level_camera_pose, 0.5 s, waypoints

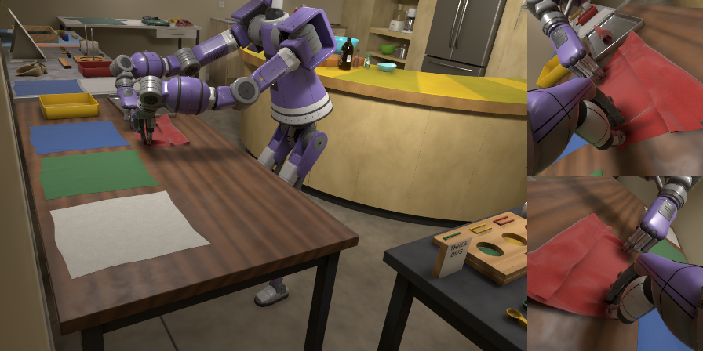R -442 514 1502, 0 100 0, 46 0 -89, 4, tips 15 35 124, 24 55 125, 7 52 125, -10 40 66. L -356 514 1356, 0 100 -1, 51 0 -86, 8, tips 15 -32 125, 24 -56 125, 7 -54 125, -10 -40 66. Base. Camera 1409, 3 41 91, 100 -8 0
R389629625500600500546500411004t500500500i500500500m500500500r500500500 L411629589500600499551500414008t500500500i500500500m500500500r500500500 B500500500

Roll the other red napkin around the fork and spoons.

R390630625500600500545500411000t500505500i500493500m500495500 L411630589500600500551500414000t500492500i500508500m500507500
